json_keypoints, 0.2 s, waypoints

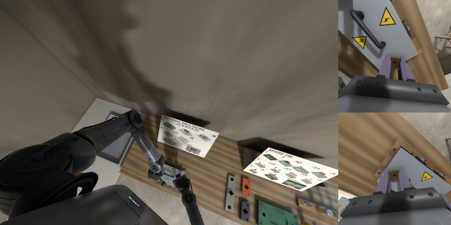R 175 -81 54, 0 0 -100, -87 48 0, 25. L 131 83 54, 0 0 -100, -87 49 0, 23. Base. Camera 210 35 1018, 35 24 -90, 57 -82 0
{"right": {"points": [175.1, -81.4, 174.1, 194.8, -92.2, 54.1, 155.7, -70.6, 54.1]}, "left": {"points": [130.4, 82.5, 174.5, 111.7, 93.3, 54.5, 149.6, 72.3, 54.5]}, "base": [0.0, 0.0, 0.000]}

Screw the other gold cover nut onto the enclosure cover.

{"right": {"points": [174.8, -81.0, 173.2, 180.2, -89.0, 53.2, 169.4, -72.2, 53.2]}, "left": {"points": [131.8, 82.4, 174.5, 126.6, 91.2, 54.5, 137.6, 74.0, 54.5]}, "base": [0.0, 0.1, 0.000]}
